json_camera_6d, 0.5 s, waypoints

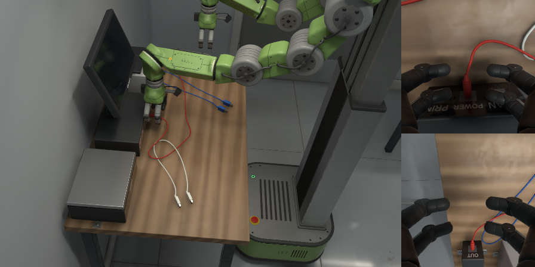R 21 -365 1662, -5 68 73, -6 73 -69, 42, tips 18 -29 131, 18 29 131, -18 29 130, -18 -29 131. L -160 -67 1486, -4 69 73, -16 71 -68, 42, tips 19 29 131, 18 -29 130, -18 -30 130, -18 32 130. Base. Camera 1086, 6 -68 -73
{"right": {"position": [0.021, -0.365, 1.662], "rotation": [0.996, 0.084, -0.004, -0.064, 0.726, -0.685], "gripper": 0.042, "thumb": [0.018, -0.029, 0.131], "index": [0.018, 0.029, 0.131], "middle": [-0.018, 0.029, 0.130], "ring": [-0.018, -0.029, 0.131]}, "left": {"position": [-0.160, -0.067, 1.486], "rotation": [0.987, 0.144, -0.077, -0.158, 0.714, -0.682], "gripper": 0.042, "thumb": [0.019, 0.029, 0.131], "index": [0.018, -0.029, 0.130], "middle": [-0.018, -0.030, 0.130], "ring": [-0.018, 0.032, 0.130]}, "base": [0.000, 0.000, 0.000]}

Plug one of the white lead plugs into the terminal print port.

{"right": {"position": [0.021, -0.365, 1.662], "rotation": [0.996, 0.084, -0.004, -0.064, 0.726, -0.685], "gripper": 0.042, "thumb": [0.018, -0.029, 0.131], "index": [0.018, 0.030, 0.130], "middle": [-0.018, 0.029, 0.130], "ring": [-0.018, -0.029, 0.131]}, "left": {"position": [-0.147, -0.092, 1.459], "rotation": [0.986, 0.144, -0.080, -0.159, 0.714, -0.682], "gripper": 0.042, "thumb": [0.019, 0.030, 0.132], "index": [0.018, -0.029, 0.130], "middle": [-0.018, -0.030, 0.131], "ring": [-0.018, 0.029, 0.130]}, "base": [0.000, 0.000, 0.000]}
